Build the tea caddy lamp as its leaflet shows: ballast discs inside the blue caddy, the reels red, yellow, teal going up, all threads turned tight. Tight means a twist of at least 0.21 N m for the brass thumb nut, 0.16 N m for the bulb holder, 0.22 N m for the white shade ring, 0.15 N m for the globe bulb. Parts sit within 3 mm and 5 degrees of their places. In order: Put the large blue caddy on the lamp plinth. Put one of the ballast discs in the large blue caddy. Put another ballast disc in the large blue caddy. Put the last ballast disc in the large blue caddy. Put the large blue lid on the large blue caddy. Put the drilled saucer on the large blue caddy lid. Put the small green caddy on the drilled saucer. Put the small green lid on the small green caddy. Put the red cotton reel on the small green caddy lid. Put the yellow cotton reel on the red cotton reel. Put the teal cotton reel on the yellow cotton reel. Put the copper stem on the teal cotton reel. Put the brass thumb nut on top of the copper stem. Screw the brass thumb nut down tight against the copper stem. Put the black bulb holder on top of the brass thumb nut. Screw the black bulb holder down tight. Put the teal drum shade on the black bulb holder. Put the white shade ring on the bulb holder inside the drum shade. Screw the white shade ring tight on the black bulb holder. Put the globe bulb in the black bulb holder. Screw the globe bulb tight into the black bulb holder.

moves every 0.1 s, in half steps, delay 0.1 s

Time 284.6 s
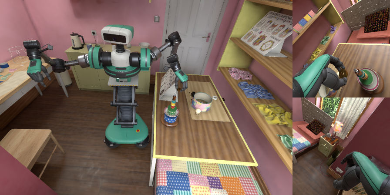C540 R348625429517599501511499401039t515510625i515583626m506544574r490540566l479539559e324639509 L564649455500600500425500566025t515474624i524434625m506434625r490457556l478458551e562593556

L500500500
L492500493
L475498480
L464500467
L463504466
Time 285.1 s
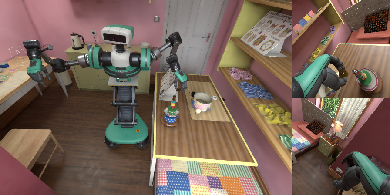C540 R349625429517599501511499401039t515510625i515583626m506544574r490540566l479539559e324639509 L562649454500600500425500566025t515474624i524434625m506434625r490457556l478458551e564593554

L472504474
hold
hold
L499500503498500501500
L498500501
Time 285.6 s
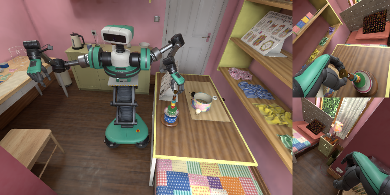C540 R349625429517599501511499401039t515510625i515583626m506544574r490540566l479539559e324639509 L557650449500600500425500566025t515474624i524434625m506434625r490457556l478458551e567594546

hold
hold
L500504500
L500508500
L500512500
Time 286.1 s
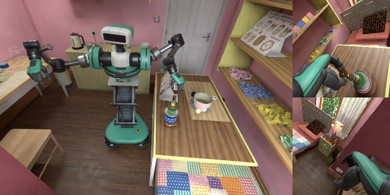C540 R348625429517599501511499401039t515510625i515583626m506544574r490540566l479539559e324639509 L557650448500600500425500566025t515474624i524434625m506434625r490457556l478458551e567594546

L500512500
L501512502
L500512500
L500512500
L500512500
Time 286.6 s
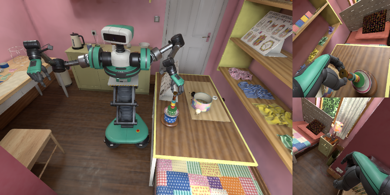C540 R349625429517599501511499401039t515510625i515583626m506544574r490540566l479539559e324639509 L557653449500600500425500566025t515474624i524434625m506434625r490457556l478458551e567594546

L500512500
L500512500
L500510500
L500506500
L500498500
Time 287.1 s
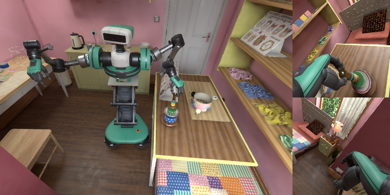C540 R348625429517599501511499401039t515510625i515583626m506544574r490540566l479539559e324638509 L557656449500600500425500566025t515474624i524434625m506434625r490457556l478458551e568594545

hold
hold
hold
hold
L500500500500538500500t501485496i499508498m500507498
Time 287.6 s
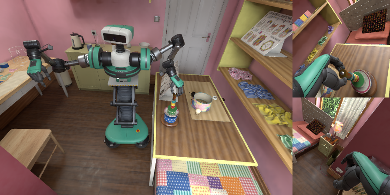C540 R349625429517599501511499401039t515510625i515583626m506544574r490540566l479539559e324639509 L557656449500600500425500566025t515474624i524434625m506434625r490457556l478458551e568594545

L500500500501578502500t501483496m499508498
L498498501501598502500i499508498
L500500500501598502500t501483495m500508497
L500500500498596501500i498509498
L500500500498596501500
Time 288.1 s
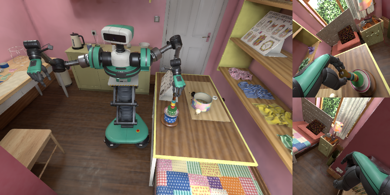C540 R349625429517599501511499401039t515510625i515583626m506544574r490540566l479539559e324639509 L557656449499600501482499598024t515473624i524435625m506435625r490457556l478458551e566599555

L500500500500598500500
L500500500500602500500
L498500501501602502500
L498500501501602502500
L498500501502602499500
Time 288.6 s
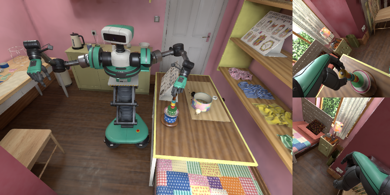C540 R349625429517599501511499401039t515510625i515583626m506544574r490540566l479539559e324639509 L557656449499600500562500579024t516474624i524435626m506435625r490457556l478458551e573614551

L498500501500600500500
L498500501500572500500
hold
L498498501502508499500
hold
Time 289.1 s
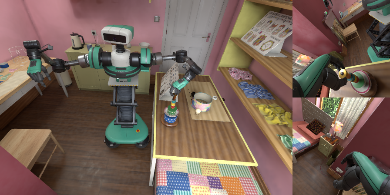C540 R349625429517599501511499401039t515510625i515583626m506544574r490540566l479539559e324639509 L557656449499600500595501532024t516474624i524435626m506435625r490457556l478458551e578621535

hold
L501500502501496497500t500489498i499505499m500504499
L503500501499488498500t500498500i500501500m500501500
L503498501499456498500t500501500i500499500m500499500
L503500501499422498500t500501500i500499500m500499500
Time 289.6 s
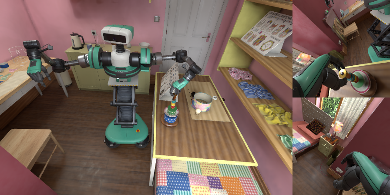C540 R348625429517599501511499401039t515510625i515583626m506544574r490540566l479539559e324638509 L557656449500600500593500537026t516475625i524434626m506434625r490457556l478458551e578621536

L504500503499400498500t500502500i500498500m500498500
L502500504499394498500t500502500i500498500m500498500
L499498503499390498500t500503499i499494499m500495499r500502502l500501502
L498498501499390498500t500502500i499495499m500495499r500501504l500501503e461436553
L498498501497394499500t500501500r500503505l501502506
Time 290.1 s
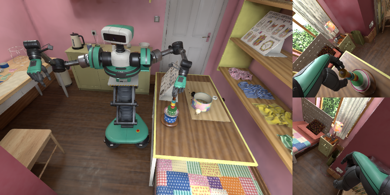C540 R349625429517599501511499401039t515510625i515583626m506544574r490540566l479539559e324638509 L557656449500600501532499595034t515478624i524429625m506429625r490458557l478458551e571610553

L497500499496400497500i500499500m500499500r500501506l501501503
L496500500498402496500i500501500l501503504
L496500500499402498500r500500504l501501503e489446463
L497498499497398499500r500500502
L498498496497394499500r500500502
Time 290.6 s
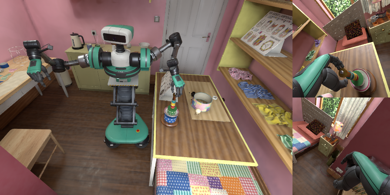C540 R348625429517599501511499401039t515510625i515583626m506544574r490540566l479539559e324638509 L556656449500600501449499586037t515479624i523428625m506427625r490460564l479461558e564594554

L500500496499392498500l500500501
L500500496499392498500l500500501e512486384
L498500496499392498500e494476382
L496500497500392500500
L497500499500416500500
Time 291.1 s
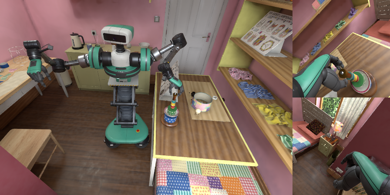C540 R349625429517599501511499401039t515510625i515583626m506544574r490540566l479539559e324639509 L556656449501600499401501511036t515479624i523428625m506427625r490460566l479461559e567588530

L497500499
L499500503500488500500
hold
L501500502m500501500
Lt500497500i500502500m500503500
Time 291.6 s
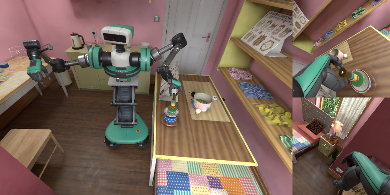C540 R349625429517599501511499401039t515510625i515583626m506544574r490540566l479539559e324638509 L556656449501600499402501482037t515479624i523428625m506427625r490460566l479461559e564585519

L502500499501504502500t500491500i500508500m500508500
L504500503501506502500t500499500i501500500m500500501
L502500504501508502500t500496499i500501499m500501499r500500499l500500499
L499500503500516500500t501493498i499502499m500503498r500500497l500500498
L500498500500546500500t501483495i499509498m500509497l501500497e513514541
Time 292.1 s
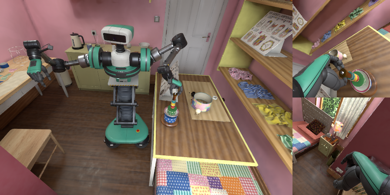C540 R349625429517599501511499401039t515510625i515583626m506544574r490540566l479539559e324639509 L557656449500600500401500487029t515474624i524430625m506429625r490460565l479461559e565586520

L501498502501576502500t501485496r500500497
L501498502501600502500r500500497l501499497e519534601
L501500502500608500500
L501500502500612500500r500500497l500500498e486516615
L501500502501610502500r500500497l500500498
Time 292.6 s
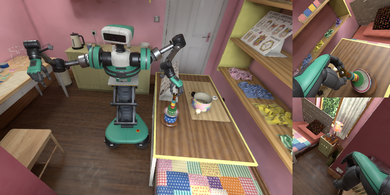C540 R349625429517599501511499401039t515510625i515583626m506544574r490540566l479539559e324639509 L556656449500600500418500557025t516472624i524432625m506432624r490460561l479460555e568592539

L501500502501606502500l500500498
L500500500499600503500
L502500499499598503500r500499498l500499499
L502500499501598502500e526570511
L502500499500602500500
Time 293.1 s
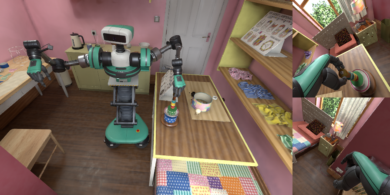C540 R349625429517599501511499401039t515510625i515583626m506544574r490540566l479539559e324639509 L557656449499600501492499600025t516472624i524432625m506432624r490459557l479460552e566600557

L502500499500608500500r499499499l500499499
L502500499500612500500
L501500497501614502500
L501500497501614502500t500485496r500498499
L501500497501614502500
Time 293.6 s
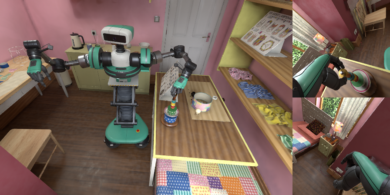C540 R349625429517599501511499401039t515510625i515583626m506544574r490540566l479539559e324639509 L557656449500600500575500566025t516472624i524432625m506432624r490458556l478459551e575616547

L502500499500590500500
L502500499502550499500
hold
hold
hold
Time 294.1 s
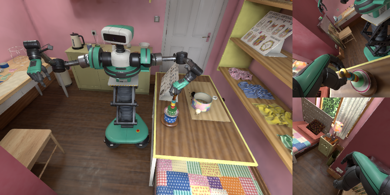C540 R349625429517599501511499401039t515510625i515583626m506544574r490540566l479539559e324639509 L557656449499600500598501520025t516472624i524432625m506432624r490457556l478458551e578623531

L500500500502496499500t499489497i499505499m500504499
L500500500502488499500t500496499i500502500m500502500
L500500500501456497500t500501500i500499500m500499500
L498500501499422498500t500501500i500499500m500499500
L499500503499400498500t500502500i500498500m500498500
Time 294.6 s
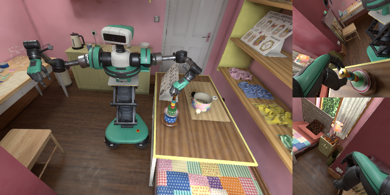C540 R349625429517599501511499401039t515510625i515583626m506544574r490540566l479539559e324638509 L557656448501600501592499539027t516474624i524431625m506432625r490457556l478458551e578622534

L497498504499394498500i500498500m500498500
L497498504499392498500t501501500e468452579
L496498502497392499500t501501500i500500499
L498500501497394499500t500503500i499500500m500499500r500501502l501502503
L498500501499398498500t499503500i500499500r500502506l501502506
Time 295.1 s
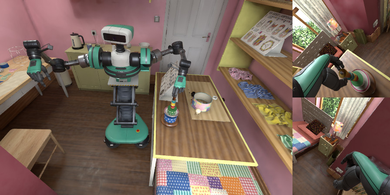C540 R348625429517599501511499401039t515510625i515583626m506544574r490540566l479539559e324638509 L557656449500600501526499597031t516476624i524430624m506429625r490457556l478459551e571610554

L497498499499400498500m500499501r500502504e472434499
L497498499498402496500r500503504l500501503
L497500499498400496500m500499500r500502503l500500502
L499498498498394496500i500499501r500501503l500500502
L501498497497392499500r500500502
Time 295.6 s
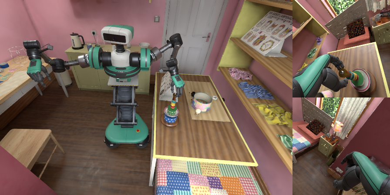C540 R348625429517599501511499401039t515510625i515583626m506544574r490540566l479539559e324638509 L556656449500600501444499583035t516478624i524428625m506428625r490461563l479461557e565595553

L501500497497390499500r500500502l500500502
L501500497499390498500r500500502
L499502498502392499500e502492380
L497502499502418499500r500499501
L498500501502458499500
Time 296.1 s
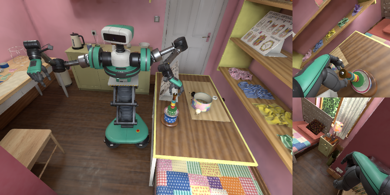C540 R349625429517599501511499401039t515510625i515583626m506544574r490540566l479539559e324638509 L557656449500600500400500505036t516478624i524427626m506428625r490460565l478461560e570594527

L499498503500488500500
hold
L501500502
hold
Li500502499
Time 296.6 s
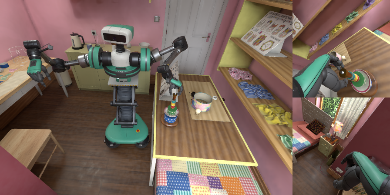C540 R349625429517599501511499401039t515510625i515583626m506544574r490540566l479539559e324638509 L557656449501600500400501494036t516478624i524427626m506428625r490460566l478461560e568591522

Lt499495500i500506499m500506500
L500500500500504500500t499490501i500506500m500510501
L500500500500506500500m500504500
L500500500501508502500t500496500i499498500m500498499
L500500500501530502500t501496498i499503499m500504498
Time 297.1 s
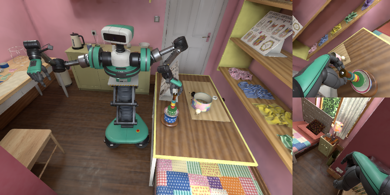C540 R349625429517599501511499401039t515510625i515583626m506544574r490540566l479539559e324638509 L557656449501600500400501497026t515473625i524432626m506432626r490460566l478461560e569592522

L501500502501562502500t501490496i499506498m500508497r500500498l501500498e520534565
L502500504501590502500t501486495i499509498m500511497r500500497e512528596
L500500504501602502500t501485495l501499497
L499500503500606500500t500484495r500500497e479496615
L499500503499610503500r500500497l501500498
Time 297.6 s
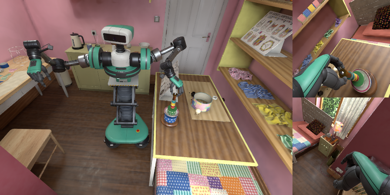C540 R349625429517599501511499401039t515510625i515583626m506544574r490540566l479539559e324638509 L557657449500600501418499557024t516472624i524433625m507433625r490460563l479460557e570597538

L501500502499608503500l500500498
L500500500499604503500r500500497l500500498
L502500499499600503500
L502500499501600502500r500499497l500499498e523564508
L502500499501602502500
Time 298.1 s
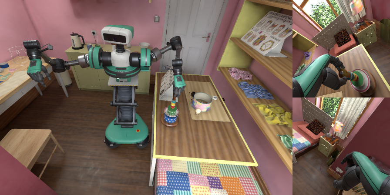C540 R349625429517599501511499401039t515510625i515583626m506544574r490540566l479539559e324639509 L557657449500600501494499600024t516472624i524433625m507433625r490460559l479460554e567601557

L502500499500608500500
L502500499500612500500t500484496r499499498l500499498
L502500499501614502500
L504500498501614502500
L504500498501614502500t499483495r500498499
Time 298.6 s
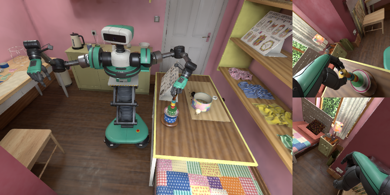C540 R349625429517599501511499401039t515510625i515583626m506544574r490540566l479539559e324639509 L557657449500600500577500564024t516472624i524433625m507433625r490458556l478458551e575617547

L504500498502606499500
L502500499502570499500
L502500499502530499500
hold
hold
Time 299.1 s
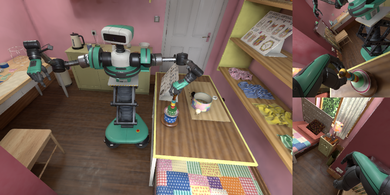C540 R349625429517599501511499401039t515510625i515583626m506544574r490540566l479539559e324639509 L557657449499600500600501509024t516472624i524433625m507433625r490457556l478458551e579625528

Lt498486496i499505499m499507498
hold
Lt498490497i499504499m500506499
L502500499499496498500t500497499i500502499m501502499
L501500497501488497500t500501500i500499500m501500500
L502500499501454497500t500501500i500499500m500499500
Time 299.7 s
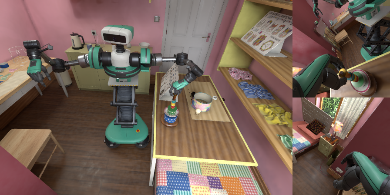C540 R348625429517599501511499401039t515510625i515583626m506544574r490540566l479539559e324638509 L557657449500600500599500511025t516473624i524432625m507432625r490457556l478458551e579625528

L500500500502418499500t500502500i500498500m500498500
L500500504499394498500t500502500i500498500m500497500
L498500505497388499500t500503500i500497500m500496500e475460600
L497498504497386499500m500498500
L496498502497386499500t500503500i500499500r500501501l500501501
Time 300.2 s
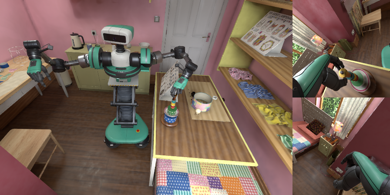C540 R349625429517599501511499401039t515510625i515583626m506544574r490540566l479539559e324638509 L557657449500600501565499576033t515476624i524428625m507428625r490457556l478458551e575617545

L498500501499392498500t500502500r500501502l500500503
L498498501499396498500r500502506l500501504e461422533
L497498499499400498500r500501504l501503504
L496500500498402496500r500501507l501502505
L496500500496400497500r500501505
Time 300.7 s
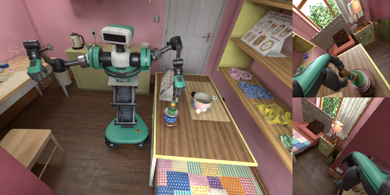C540 R348625429517599501511499401039t515510625i515583626m506544574r490540566l479539559e324639509 L557657449500600501481499598035t515478624i524428625m507428625r490459561l478461556e567601556

L497500499497392499500
L499498498497388499500l500500502
L501498497499386498500r500500501
L501500497499386498500e518498376
L501502497500388500500e493474380
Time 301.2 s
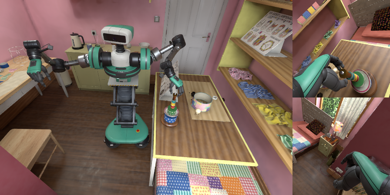C540 R348625429517599501511499401039t515510625i515583626m506544574r490540566l479539559e324638509 L557656449500600500410500543035t515478624i524428625m507428625r490460566l478461560e568593540

L499502498502406499500
L496500500502444499500
hold
hold
Lm499500500
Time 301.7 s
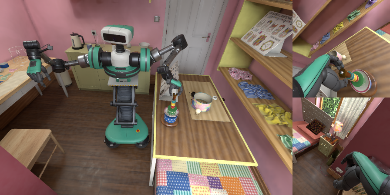C540 R348625429517599501511499401039t515510625i515583626m506544574r490540566l479539559e324638509 L556657449501600500400501490035t515478624i524428625m507428626r490460566l478461560e566588521

hold
hold
L500500500500504500500t500496500i500504500m500505500
L503500501500506500500t500490500i500510500
L503498501500508500500t500496500i500505500m500505500
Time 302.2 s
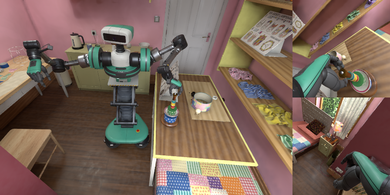C540 R348625429517599501511499401039t515510625i515583626m506544574r490540566l479539559e324638509 L556657449500600500400500492032t515477624i524430625m506430626r490460566l478461560e566589521

L500500500500512500500t500496500i499500500m500500499
L498500501501542502500t500497499i499502499m500503499
L499500503501574502500t500490497i499506498m500505498r500500498l501500498e519530576
L502500504501598502500t500489497i499508498m500507498r500500497e510524604
L502500504501608502500t500488497i499508498m500508498l501500497
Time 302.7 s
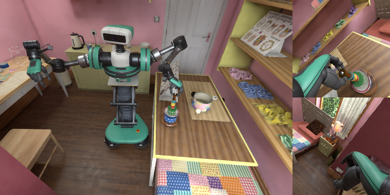C540 R348625429517599501511500401039t515510625i515583626m506544574r490540566l479539559e324639509 L557657449500600501404500528025t516473624i524433625m506432625r490460565l479461559e569592529

L500500504501612502500t500486496i499508498r500500497l501500497
L499500503501612502500t500484495i499509498r500500497
L501500502499608503500m500508497r500500497l501500498
L501500502499602503500t499485496r500500497l500500498
L503500501498598501500l500500498
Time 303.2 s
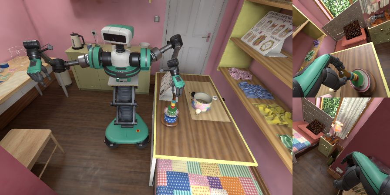C540 R348625429517599501511499401039t515510625i515583626m506544574r490540566l479539559e324639509 L556657449500600501466499594024t516472624i524434625m506433625r490460561l480461555e566597553

L503500501498598501500r500499497l500500498e523566505
L504500500499600503500
L504500500502606504500i499508498l500499498
L504500500501610502500
L504500498501614502500r499499499
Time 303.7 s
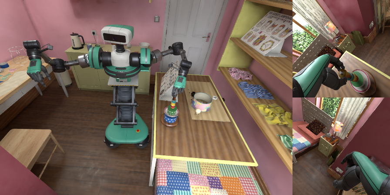C540 R348625429517599501511499401039t515510625i515583626m506544574r490540566l479539559e324639509 L557657449500600500550499586024t516473624i524434625m506433625r491459558l479460552e572612553

L504500498501614502500
L505500497501614502500l500499499
L505500497501594502500t499484495m500507498r500499499
L503500496503552501500
L502500499502518499500
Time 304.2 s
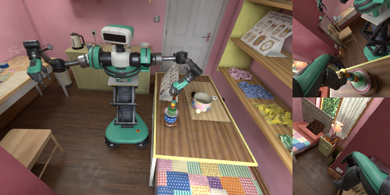C540 R348625429517599501511499401039t515510625i515583626m506544574r490540566l479539559e324639509 L557657449499600499599501515024t516472624i524434625m506432625r490458556l478459551e578623532

hold
hold
L504500498502498499500
Lt499487497i499507498m500506498r500499500l500499500
L501500497502496499500t499495499i500503499m500502499
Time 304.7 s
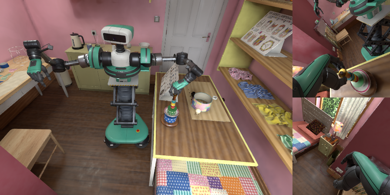C540 R348625429517599501511499401039t515510625i515583626m506544574r490540566l479539559e324638509 L557657449500600500599500512024t516472624i524434625m506432625r490458556l478459551e579624529

L502500499502488499500t500501500i500499500m500499500r500501500l500501500
L502500499502456499500t500501500r500501500l500501500
L502500499501420497500t500501500i499498500m500498500
L499500503499396498500t500502500i500498500m500497500
L498498505499388498500t500503500i500497500m500497500e474456601
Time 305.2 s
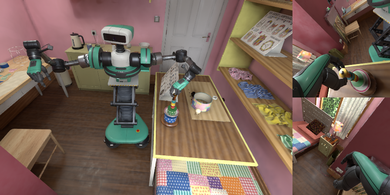C540 R349625429517599501511500401039t515510625i515583626m506544574r490540566l479539559e324638509 L557657448501600501589499546029t516475624i524431625m506431625r490458556l478459551e578621536

L498498505497386499500t500503500
L498498501497384499500i500498500m500499500r500501502l501500501
L498498501497390499500t499501500i499499500r500501506l501501505
L497498499499396498500t499501500l501501504e467432527
L498500501499400498500
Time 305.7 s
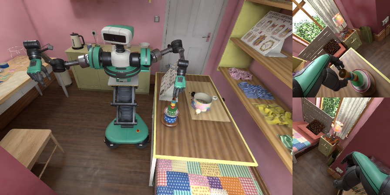C540 R348625429517599501511499401039t515510625i515583626m506544574r490540566l479539559e324638509 L557657449500600501513499599035t516478624i524428626m506428625r490459560l479460554e570608556

L497500499499400498500r500500502l500500502
L498500501499398498500r500500502
L499498498498392496500
L501498497498390496500r500500502l500500502
L500498496498392496500r500500502
